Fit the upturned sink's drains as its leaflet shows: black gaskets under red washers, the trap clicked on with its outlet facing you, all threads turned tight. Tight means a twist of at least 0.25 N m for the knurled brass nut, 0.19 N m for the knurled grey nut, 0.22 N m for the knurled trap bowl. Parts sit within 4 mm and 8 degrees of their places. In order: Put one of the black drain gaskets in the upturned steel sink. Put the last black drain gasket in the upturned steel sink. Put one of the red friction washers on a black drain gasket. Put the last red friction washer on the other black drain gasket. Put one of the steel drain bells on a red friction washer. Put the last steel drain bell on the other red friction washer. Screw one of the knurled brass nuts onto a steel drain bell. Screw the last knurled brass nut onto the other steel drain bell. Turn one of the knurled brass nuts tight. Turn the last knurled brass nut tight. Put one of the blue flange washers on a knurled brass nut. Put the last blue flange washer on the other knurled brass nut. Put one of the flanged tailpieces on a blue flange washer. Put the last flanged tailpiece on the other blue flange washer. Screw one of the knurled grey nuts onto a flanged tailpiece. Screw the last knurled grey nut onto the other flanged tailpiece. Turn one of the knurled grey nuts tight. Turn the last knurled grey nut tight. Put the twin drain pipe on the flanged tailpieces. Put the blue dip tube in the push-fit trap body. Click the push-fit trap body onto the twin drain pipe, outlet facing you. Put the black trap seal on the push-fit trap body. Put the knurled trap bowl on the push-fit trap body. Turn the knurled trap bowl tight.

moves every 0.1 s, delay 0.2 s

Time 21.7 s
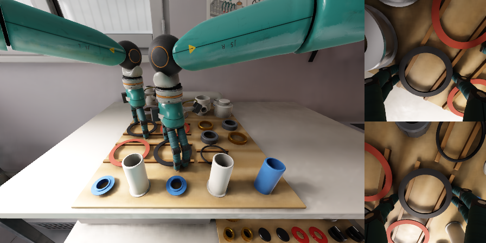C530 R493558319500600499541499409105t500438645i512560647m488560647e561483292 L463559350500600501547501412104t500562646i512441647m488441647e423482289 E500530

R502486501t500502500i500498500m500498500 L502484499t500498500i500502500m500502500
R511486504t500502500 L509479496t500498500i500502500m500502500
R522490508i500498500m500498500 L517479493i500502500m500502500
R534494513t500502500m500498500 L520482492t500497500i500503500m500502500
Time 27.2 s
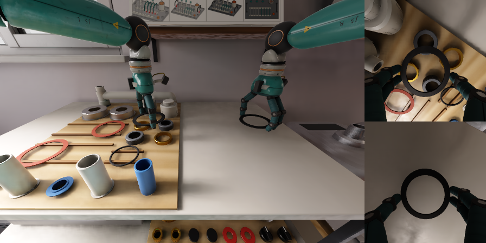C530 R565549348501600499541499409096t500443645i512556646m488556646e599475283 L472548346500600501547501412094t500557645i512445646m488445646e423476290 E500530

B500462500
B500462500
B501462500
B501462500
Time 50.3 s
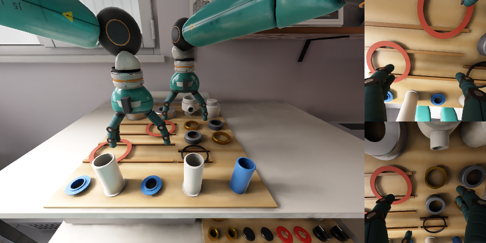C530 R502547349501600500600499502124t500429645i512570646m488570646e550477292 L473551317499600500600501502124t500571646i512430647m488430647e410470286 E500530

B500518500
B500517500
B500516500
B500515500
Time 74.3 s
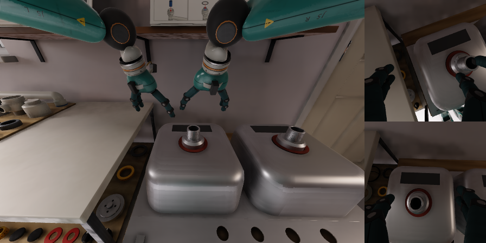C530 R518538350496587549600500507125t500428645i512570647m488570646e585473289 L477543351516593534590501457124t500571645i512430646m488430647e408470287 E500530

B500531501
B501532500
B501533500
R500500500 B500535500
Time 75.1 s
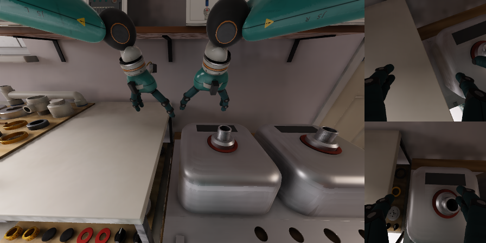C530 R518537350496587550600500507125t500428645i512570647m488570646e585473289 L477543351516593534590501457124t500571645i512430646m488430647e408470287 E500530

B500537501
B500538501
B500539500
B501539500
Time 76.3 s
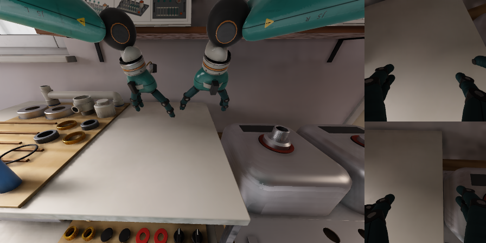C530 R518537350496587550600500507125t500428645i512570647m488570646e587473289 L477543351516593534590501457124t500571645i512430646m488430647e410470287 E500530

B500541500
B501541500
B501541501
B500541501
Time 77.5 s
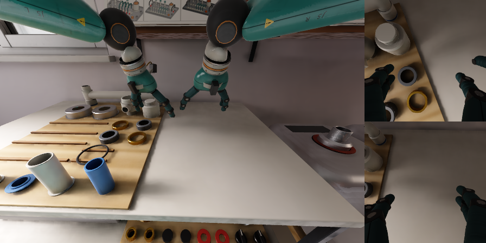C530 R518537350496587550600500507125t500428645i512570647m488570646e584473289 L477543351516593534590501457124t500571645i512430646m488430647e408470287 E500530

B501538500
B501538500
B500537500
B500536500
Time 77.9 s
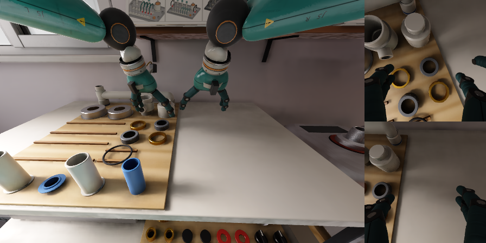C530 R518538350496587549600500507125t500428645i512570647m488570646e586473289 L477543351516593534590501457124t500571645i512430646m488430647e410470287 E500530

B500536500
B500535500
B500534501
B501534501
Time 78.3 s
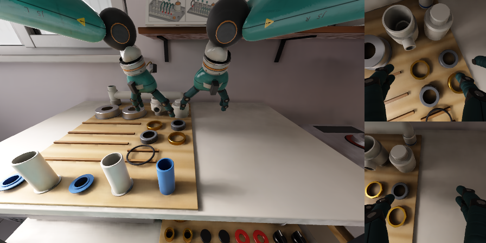C530 R518537350496587550600500507125t500428645i512570647m488570646e585473289 L477543351516593534590501457124t500571645i512430646m488430647e408470287 E500530

B501533500
B500532500
B500531500
B500530500
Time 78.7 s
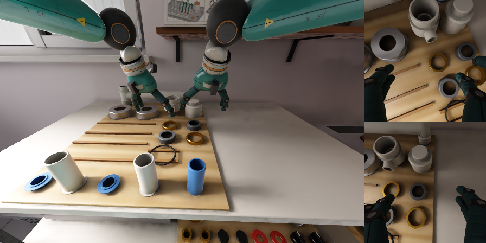C530 R518537350496587550600500507125t500428645i512570647m488570646e587473289 L477543351516593534590501457124t500571645i512430646m488430647e410470287 E500530

B501529500
B501528500
B500528500
B500526501
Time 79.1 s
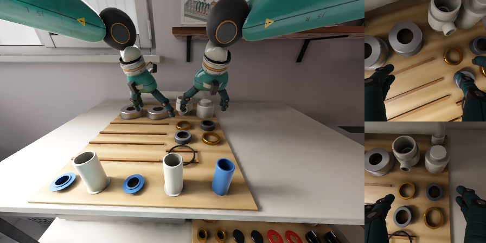C530 R518537350496587550600500507125t500428645i512570647m488570646e585473289 L477543351516593534590501457124t500571645i512430646m488430647e409470287 E500530

B500525501
B500524500
B500523500
B500522500
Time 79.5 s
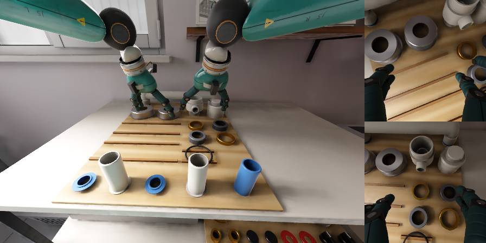C530 R518537350496587550600500507125t500428645i512570647m488570646e585473289 L477543351516593534590501457124t500571645i512430646m488430647e409470287 E500530

B500521500
B501519500
B501518500
B500517500
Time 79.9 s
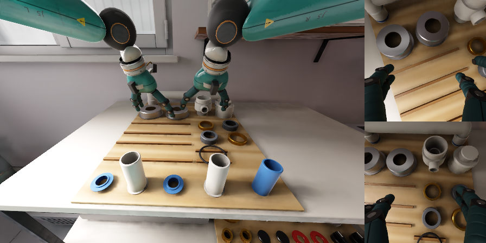C530 R518537350496587550600500507125t500428645i512570647m488570646e586473289 L477543351516593534590501457124t500571645i512430646m488430647e409470287 E500530

B500516500
B500514500
B500513500
B500512500
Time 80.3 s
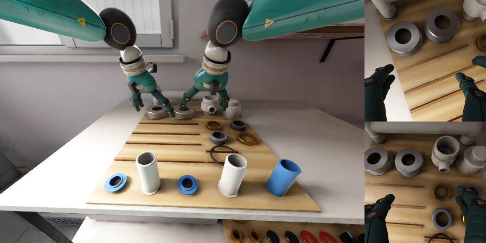C530 R518538350496587549600500507125t500428645i512570647m488570646e587473289 L477543351516593534590501457124t500571645i512430646m488430647e410470287 E500530

B500510500
B500509500
B500508500
B500506500
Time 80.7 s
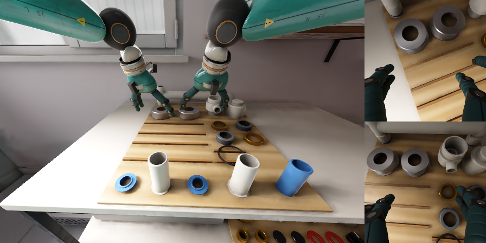C530 R518537350496587549600500507125t500428645i512570647m488570646e586473289 L477543351516593534590500457124t500571645i512430646m488430647e410470287 E500530

B500505500
B500504500
hold
hold
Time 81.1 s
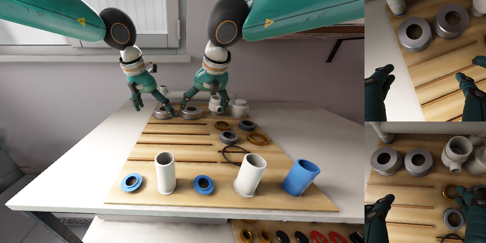C530 R518538350496587549600500507125t500428645i512570647m488570646e586473289 L477543351516593534590501457124t500571645i512430646m488430647e410470287 E500530

hold
hold
B505499494
B511497487
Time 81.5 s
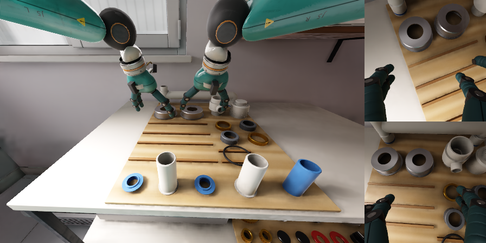C530 R518538350496587550600500507125t500428645i512570647m488570646e586473289 L477543351516593534590501457124t500571645i512430646m488430647e410470287 E500530

B512496486
B506498492
hold
hold
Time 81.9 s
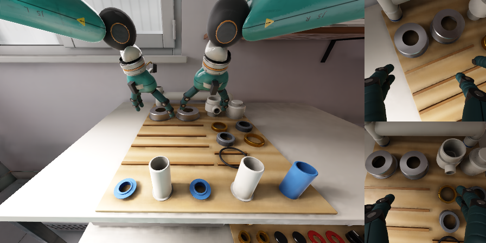C530 R518538350496587549600500507125t500428645i512570647m488570646e586473288 L477544351516593533590501457124t500571645i512430646m488430647e410470286 E500530

hold
hold
hold
hold
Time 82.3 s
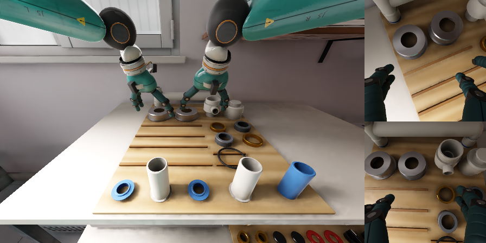C530 R518537350496587550600500508125t500428645i512570647m488570646e587473289 L477543351516593534590501457124t500571645i512430646m488430647e410470287 E500530

hold
hold
hold
R499500505t500506500i500495500m500494500 L499502510t500494500i500506500m500505500
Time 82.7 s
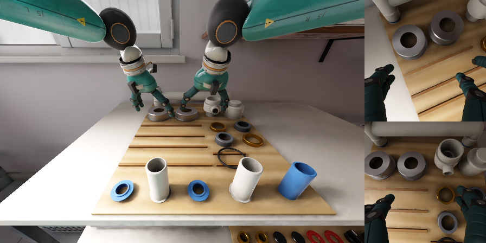C530 R518537350496587550600500507125t500428645i512570647m488570646e587473289 L477543351516593534590501457124t500571645i512430646m488430647e410470287 E500530

R498500511 L498504520
R497500517500499500500i500495500 L497506531500499500500m500505500
R497500520t500501500i500499500m500499500 L496508538t500499501i500501501m500501501
R497499520t500501501m500499501 L496508540t500499501
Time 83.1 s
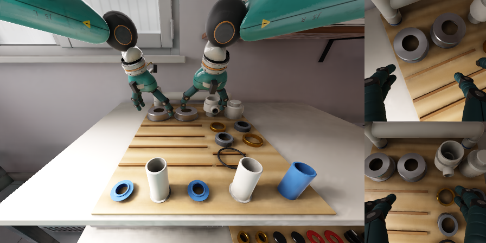C530 R517537352496587550600500507116t500433646i512566647m488566647e585473289 L476544355516593534590501457115t500567646i512435647m488434647e412471288 E500530

R496500518500499500500t500499500i500499500m500499500 L496507538500499499500t500501500i500501500m500501500
R498500515t500501500i500498500m500498500 L497505529t500500501i500503500m500502500
R498500510i500499500m500500499 L498504520t500501500
R499500505501500500500m500501500 L498502511t500499499i500499499m500500499
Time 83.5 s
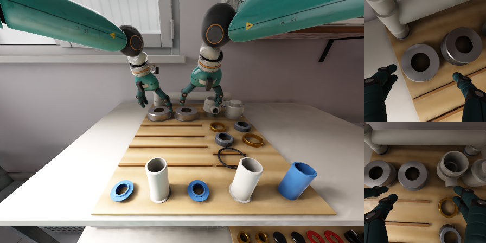C530 R516537361496587549600500509113t500434646i512565647m488564647e580474291 L475547372516593533591500458113t500565646i512436647m488435647e426477291 E500530

L499500504t500498500i500499500m500500499
Lt500498500i500501500m500501500
Lt500500499i500499500m500499500
Lt500501499
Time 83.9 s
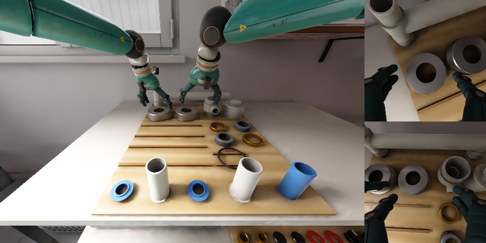C530 R515537364496587550600500509111t500435646i512563647m488564647e578474291 L474548377516593534591499458111t500565646i512437647m488437647e433478292 E500530

hold
hold
L501506500
L503512500
R500500500 L502515500500500501500
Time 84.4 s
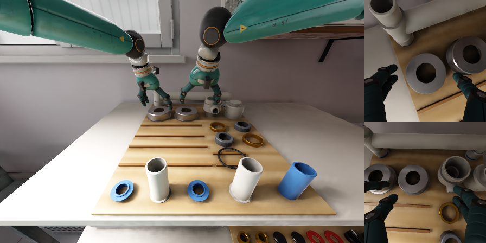C530 R515537364496587550600500509111t500435646i512564647m488564647e578474291 L474548378516593534591500458112t500565645i512436647m488436647e433478292 E500530

L500514500
L500513500
L500512500
hold
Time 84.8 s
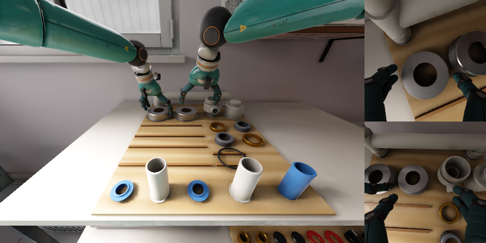C530 R515537364496587550600500509111t500435646i512564647m488564647e578474291 L475555377515593534591500458112t500565645i512436647m488436647e437482291 E500530

L500502500
hold
hold
Lt500495500i500504500m500504500
Lt500494500
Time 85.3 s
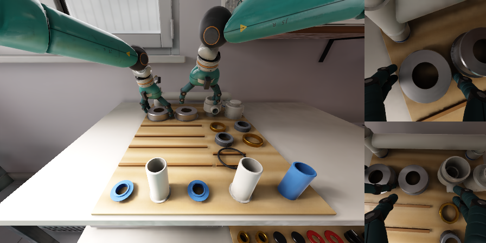C530 R515537364496587550600500509111t500435646i512564647m488564647e578474291 L475557377515593534591500458112t500565645i512436647m488436647e437483291 E500530

Li500504500m500504500
Li500505500m500505500
Lt500498500
Li500505500m500505500
Lt500498500i500505500m500505500
Lt500497500i500505500m500505500
Lt500501500i500499500m500505500
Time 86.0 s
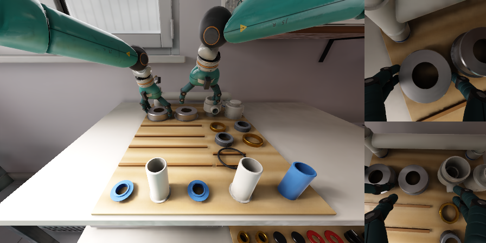C530 R515537364496587550600500509111t500435646i512564647m488564647e578474291 L475557377515593534591500458096t500558645i512445647m488445647e437483291 E500530

Lt500496501i500503501m500503501
Lt500486502i500510501m500509501
Lt500477500i500517500m500515500
Lt500475500i500519500m500518500
Lt500475499i500520499m500520499
hold
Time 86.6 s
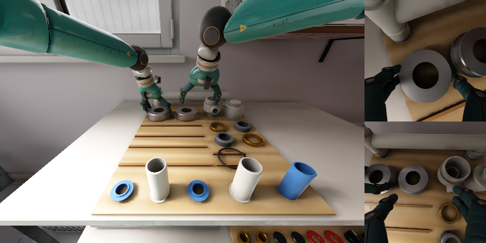C530 R515537364496587550600500509111t500435646i512564647m488564647e578474291 L475557377515593534591500458092t500556646i512447647m488447647e437483291 E500530

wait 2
R493500509 L497493497
R485500520 L494486493
R478499528 L492484487
R475500532 L493486480
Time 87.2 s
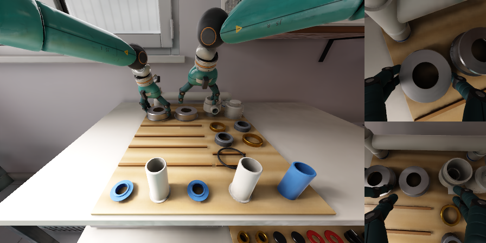C530 R513538366496587550600500509111t500435646i512564647m488564647e576474292 L474555377515593534591501458091t500556646i512447647m488447647e435483291 E500530

R481506524 L496487471
R489511514 L501486462
R497510506 L504487455
L505487453500500499500
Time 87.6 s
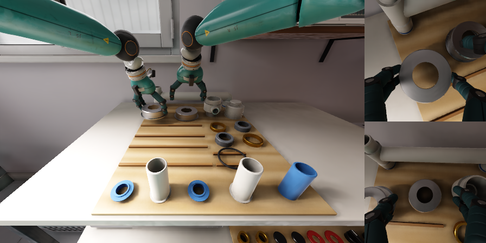C530 R504540378496587549600500509111t500435646i512564647m488564647e555477292 L472548364515593534591501458091t500556646i512447647m488447647e416475289 E500530

L504490461
L503493472
L502497485
L501499495
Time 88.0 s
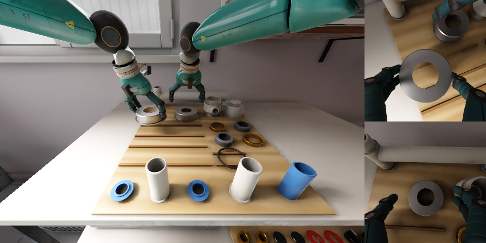C530 R504541378496587550600500509111t500435646i512564647m488564647e554478293 L473544348515592535591500459091t500556646i512447647m488447647e407470285 E500530

R500500500
hold
hold
R500512500
R500523500500500501500
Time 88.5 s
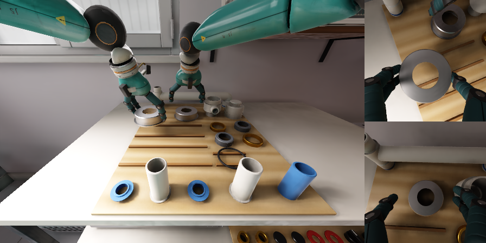C530 R504541378496587550600500509111t500435646i512564647m488564647e554478292 L473544345516593534591500459091t500556646i512447647m488447647e405470284 E500530

R500527500
R500523500
R500520500
R499517500
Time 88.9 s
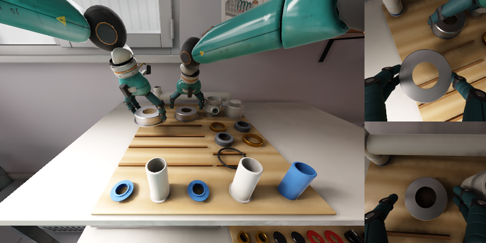C530 R504550378495587550600501509111t500435646i512564647m488564647e552482291 L473544345516593534591500458091t500556646i512447647m488447647e405470284 E500530

R500510500
hold
hold
hold
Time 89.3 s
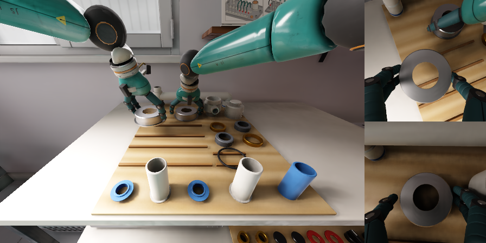C530 R504556378495587550600501509111t500435646i512564647m488564647e549486290 L473544345516593534591500458091t500556646i512447647m488447647e405470284 E500530

Rt500504500i500497500m500496500
Ri500496500m500495500
Rt500504500i500496500
Ri500496500m500495500
Rt500502500i500496500m500495500
Rt500502500i500496500m500495500
Rt500503500i500496500m500495500
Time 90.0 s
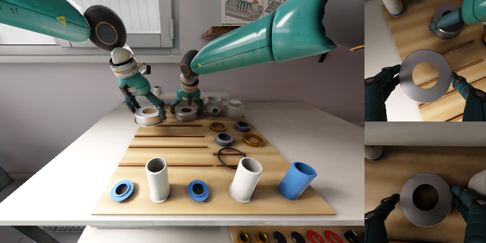C530 R504556378495587550600501509101t500440646i512559647m488558647e549486290 L473544345516593534591500458091t500556646i512447647m488447647e405470285 E500530

Rt500503500i500495500m500500501
Rt500503500m500501500
Rt500499500i500499500m500499500
Rt500508501i500494501m500492501
Rt500518501i500487501m500485501
Rt500525499i500482500m500481500
Ri500482500
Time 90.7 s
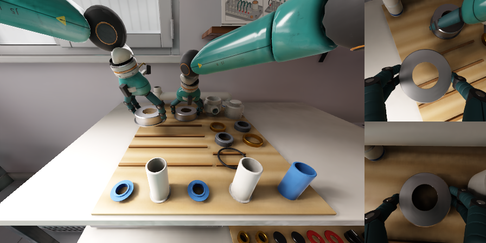C530 R504556378495587550600501509094t500443646i512554647m488554647e549486290 L473544345516593534591500458091t500556646i512447647m488447647e405470285 E500530

Rt500524499i500481500m500480500
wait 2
R501489498
R502476496
R506468488 L500499500
R510468476
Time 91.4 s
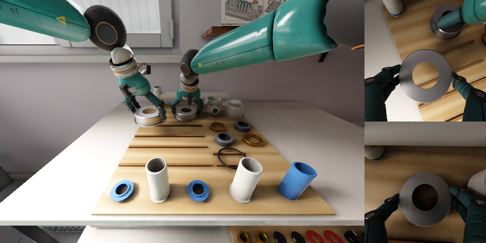C530 R504554378495587550600501509092t500444646i512553647m488554647e551485290 L473544345516593534591500458091t500556646i512447647m488447647e405470285 E500530

R519469470
R527472467
R536482468
R544492471
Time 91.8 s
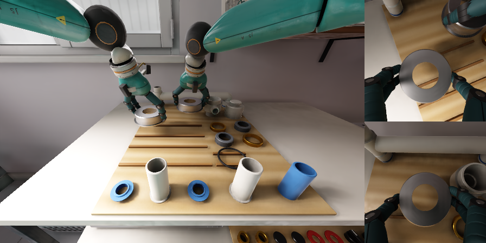C530 R509540369495586550600501509092t500444646i512553647m488554647e569476292 L473544345516593534591500458091t500556646i512447647m488447647e405470284 E500530

R548498474
R548499475
R548500474
R548500474
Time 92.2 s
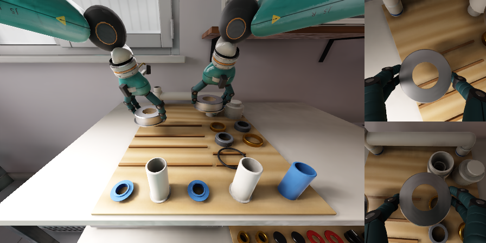C530 R527535357495586550600501509092t500444646i512553647m488554647e592471287 L473544345516593534591500458091t500556646i512447647m488447647e405470284 E500530

R548500475
R547501477
R543509487
R537519500
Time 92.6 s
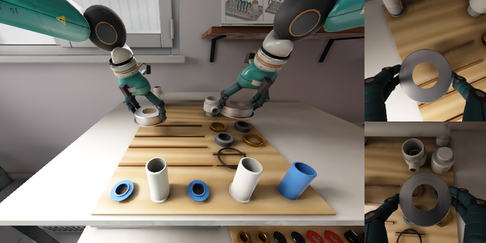C530 R551535344495586550600501509092t500444646i512553647m488554647e616467271 L473544345516593534591500458091t500556646i512447647m488447647e405470284 E500530

R524523510
R510519515
R502511512
hold
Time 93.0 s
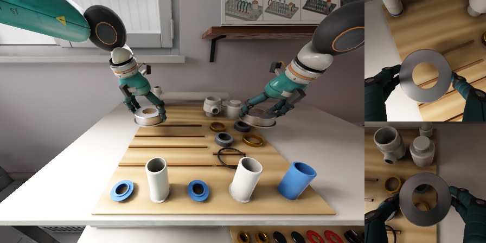C530 R564542344495586550600501509092t500444646i512553647m488554647e620469267 L473544345516593534591500458091t500556646i512447647m488447647e405470285 E500530

R500500500
hold
hold
hold
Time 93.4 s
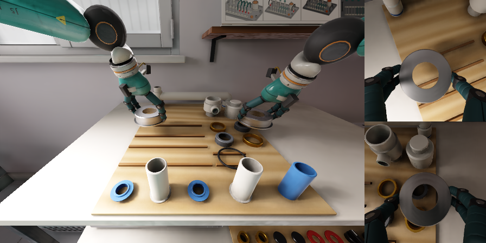C530 R564545347495586550600501509092t500444646i512553647m488554647e619471268 L473544345516593534591500458091t500556646i512447647m488447647e405470284 E500530

hold
B500499500
B500498500
B500496500
B500495500
B500493500
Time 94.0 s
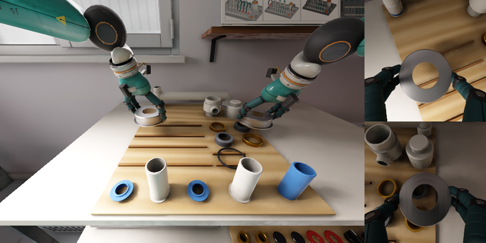C530 R564545347495586550600501509092t500444646i512553647m488554647e619471268 L473544345516593534591500458091t500556646i512447647m488447647e405470284 E500530

B500492500
B500491500
B500490500
B500488500
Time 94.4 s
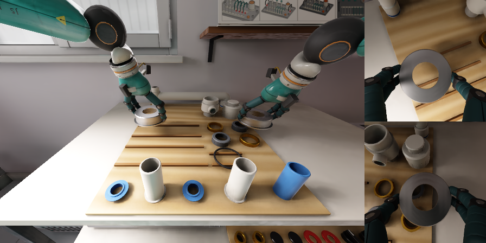C530 R564545347495586550600501509092t500444646i512553647m488554647e619471268 L473544345516593534591500458091t500556646i512447647m488447647e405470284 E500530

B500487500
B500485500
Lt500477499i500520500 B500484500
B500483500
